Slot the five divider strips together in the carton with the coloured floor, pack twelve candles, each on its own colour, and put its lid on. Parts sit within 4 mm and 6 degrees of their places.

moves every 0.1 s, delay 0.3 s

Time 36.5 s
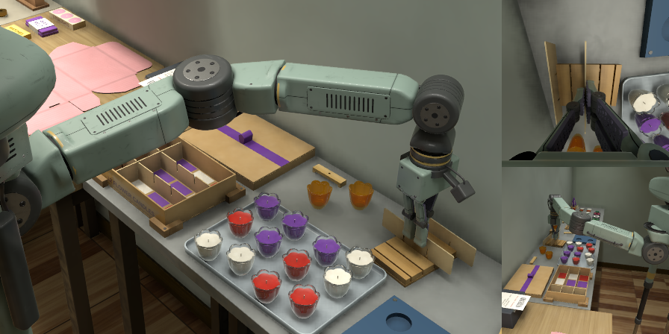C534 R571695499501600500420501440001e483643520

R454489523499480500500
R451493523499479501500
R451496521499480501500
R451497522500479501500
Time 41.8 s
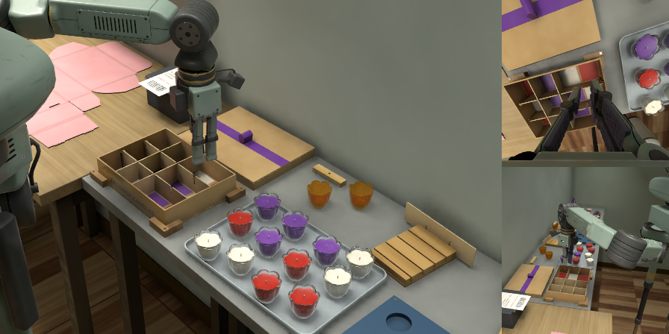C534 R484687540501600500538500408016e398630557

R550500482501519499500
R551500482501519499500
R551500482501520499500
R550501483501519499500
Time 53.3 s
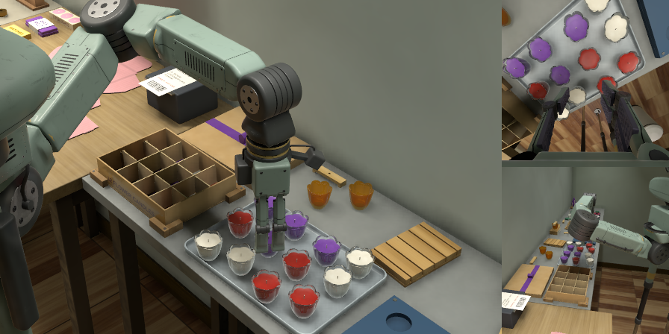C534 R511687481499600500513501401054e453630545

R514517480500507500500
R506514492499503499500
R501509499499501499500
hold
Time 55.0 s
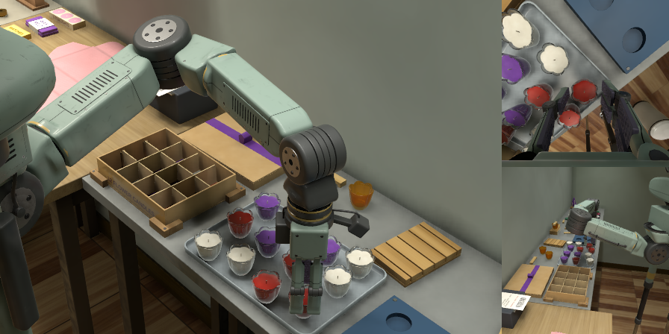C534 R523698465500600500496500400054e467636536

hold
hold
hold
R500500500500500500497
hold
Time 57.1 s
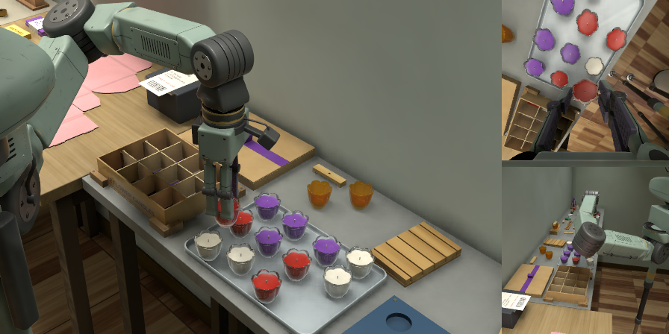C534 R488680501501600500464500407045e420636559

R462510540501510500500e435501492
R465518536501510500500e444512492
R476526526500507500500e458507491
R488531513500504501500e477502494
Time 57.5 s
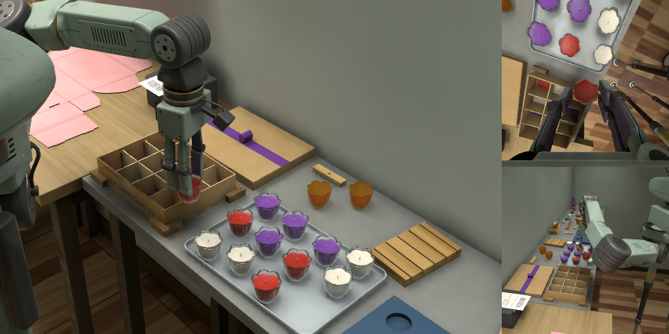C534 R471682518500600500451500413045e392638558

R497527503
R500520500
R500512500
hold
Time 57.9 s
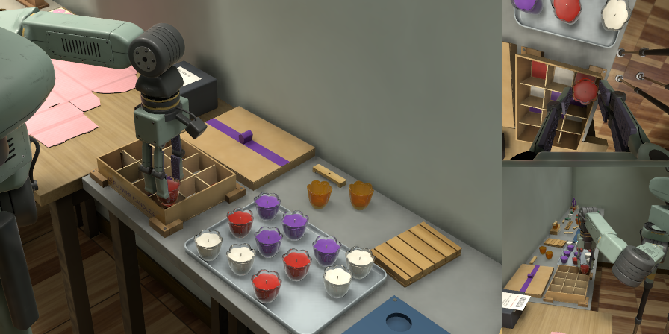C534 R465694524500600500445500416045e381641556

hold
hold
R500500500500500500509
hold
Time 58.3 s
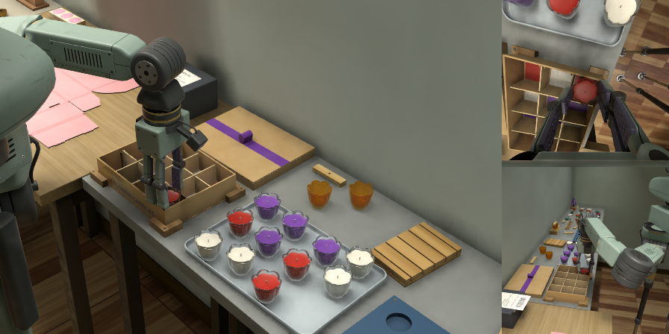C534 R465696524500600500445500416045e381642556

hold
hold
hold
hold
R502494498500499500500
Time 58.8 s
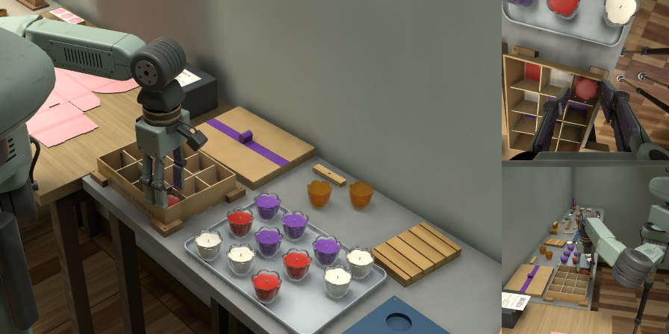C534 R465696524500600500445500416054e381642556

R504483495500498500500
R511477486500496500500
R522479473500494500500
R532484462500493500500
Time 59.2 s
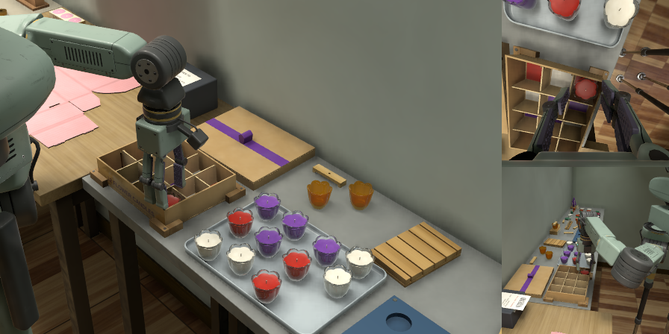C534 R466693523500600500446500416054e382640556

R536491457500493500500e558477501
R536496456500493500500e565493502
R537499455499492500500e566496498
R537500455499492500500e568501494
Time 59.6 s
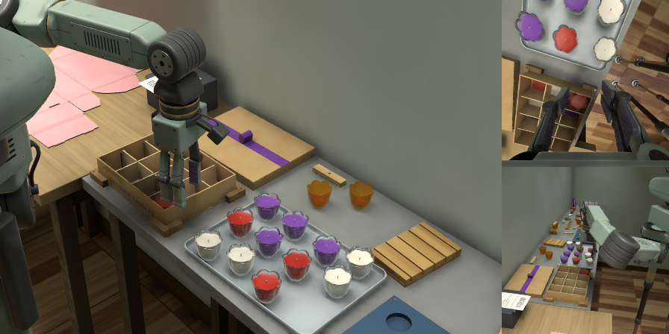C534 R477686510500600500454500411054e400630557

R536500456500493499500e565503490
R537503455500493499500e562500484
R537507456500493499500e560503480
R533511460500493499500e555512481
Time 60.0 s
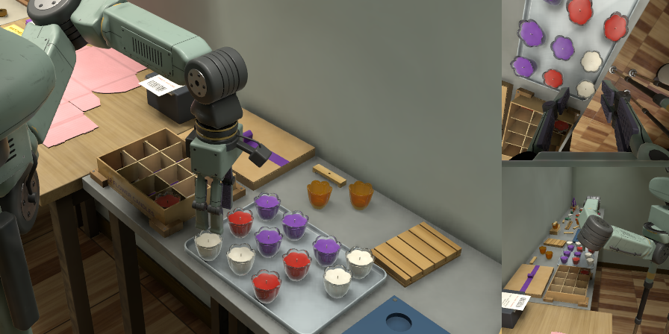C534 R493686491499600500464500407054e429630555

R526517469499494499500e542514484
R517520480499495499500
R508517491
R502511498500499500500
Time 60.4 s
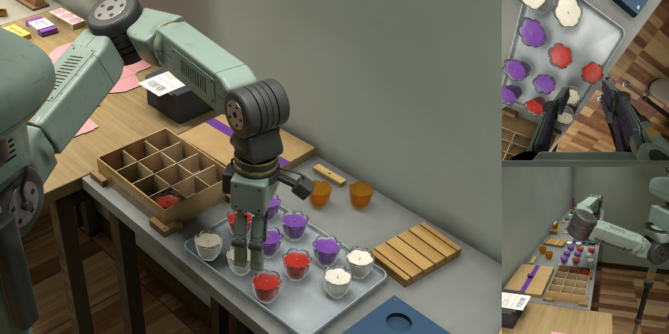C534 R506690475500600500474500404054e452632547

hold
hold
hold
hold
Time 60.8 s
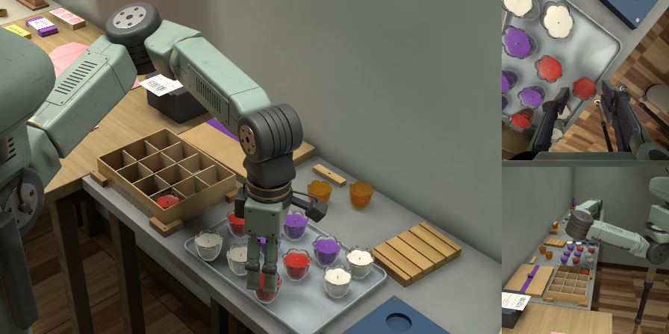C534 R508695472500600500476500403054e455634545

R500504500
R500508500
R500509500
R501507500
hold
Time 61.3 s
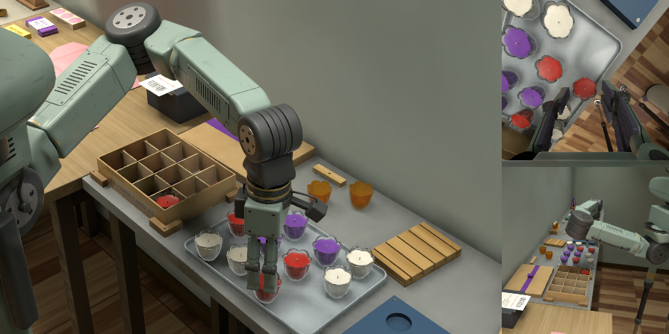C534 R508697472500600500476500403054e455635545

R500501500
hold
hold
R500500500500500500489
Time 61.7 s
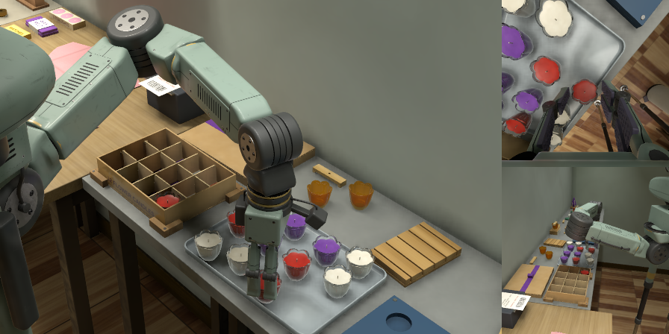C534 R508698472500600500476500403054e455635545

hold
hold
hold
R500498500
R500490500
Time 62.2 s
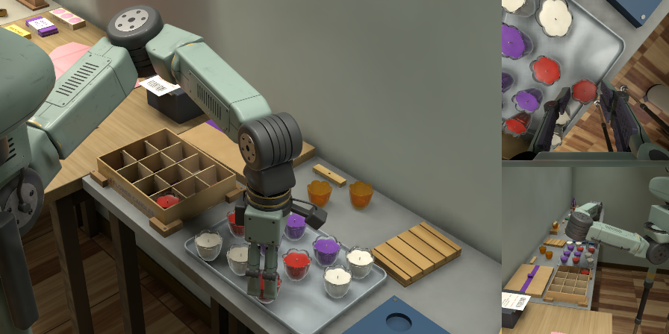C534 R508698473500600500476500403045e455635546

R499479501
R495467507500501499500
R489461514500502500500
R478469526500503500500
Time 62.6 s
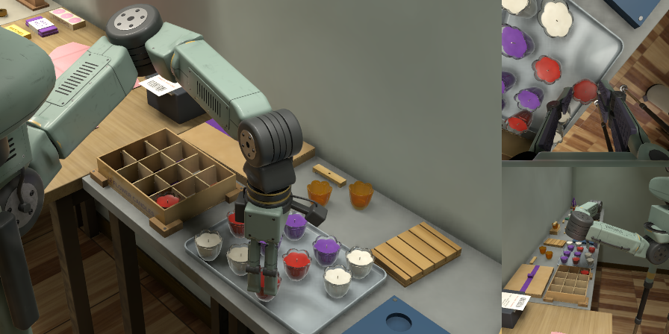C534 R508693473500600500476500403045e455634545

R469480536500504500500
R464490542500505500500e449512525
R463493544500505501500
R464497543500505501500
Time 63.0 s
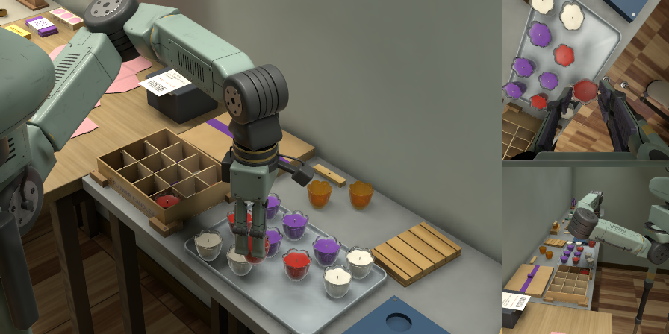C534 R500682482501600500472500404045e441630551

R463498544500505501500
R462500545500505501500e434506508
R462500544501505501500e432501502
R462500544501505500500e431497494
